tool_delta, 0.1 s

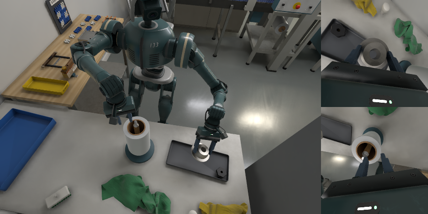R -131 603 384, 8 100 2, -97 8 -24, 36. L 234 788 329, -22 79 -57, -96 -27 -2, 72. Base. Camera 938, 3 80 60, 100 -3 0

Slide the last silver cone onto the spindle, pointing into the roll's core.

R503487486514501507501 L514519480489502485490 B500500500
